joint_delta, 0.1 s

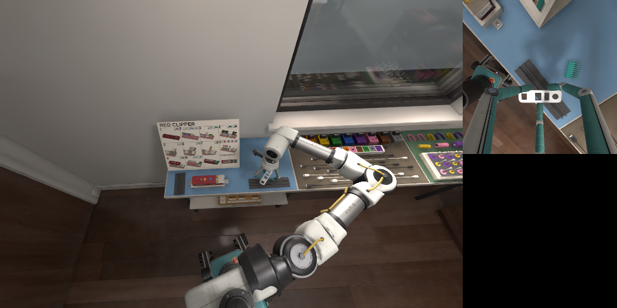R joints 99 82 -96 119 -91 88 -55, 394 -346 86, 0 -1 -100, 4 -100 1, 39, tips 0 -25 200, 22 12 199, -24 14 200. Torso joints 305. Base. Head -22 60. Camera 99 -36 1010, 46 -19 -87, -38 -92 0

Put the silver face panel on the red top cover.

R558410433498511474355496t500501500i498501500m503498500 B500500500
